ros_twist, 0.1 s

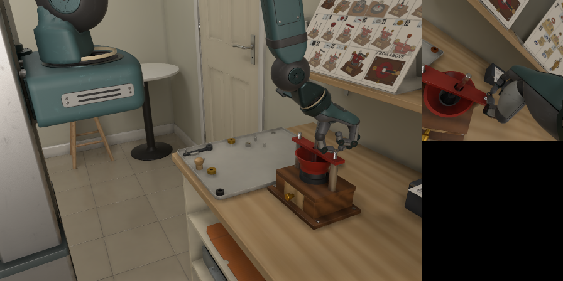R 544 -171 169, 6 -2 -100, 93 -36 7, 3, tips 17 32 107, 19 56 108, 6 44 68. Base. Camera -37 -667 525, 42 81 -40, 88 -48 -4

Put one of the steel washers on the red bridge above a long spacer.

twist: {linear: {x: 0.001, y: 0.000, z: -0.016}, angular: {x: 0.00, y: 0.00, z: 0.00}}
gripper: {position: 0.001}
thumb: {thumb_x: 0.000, thumb_y: 0.000, thumb_z: 0.000}
index: {index_x: 0.000, index_y: 0.000, index_z: 0.000}
middle: {middle_x: 0.000, middle_y: 0.000, middle_z: 0.000}
cmd_vel: {linear: {x: 0.000, y: 0.000}, angular: {z: 0.00}}
